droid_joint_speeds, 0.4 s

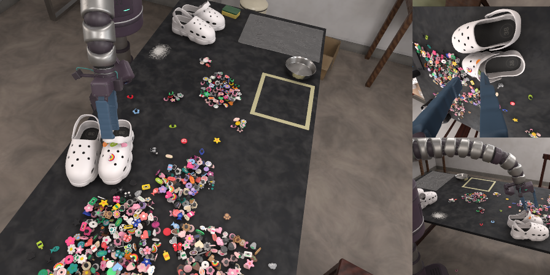R joints 11 28 5 6 0 17 -82, 806 -246 909, 34 -11 -94, -82 45 -35, 54. Torso joints 309. Camera 1534 -354 1733, -53 35 -77, 46 88 9

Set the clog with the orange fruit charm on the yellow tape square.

[-0.24, -0.07, 0.00, 0.10, -0.63, 0.03, 0.15, 0.61, -0.001]
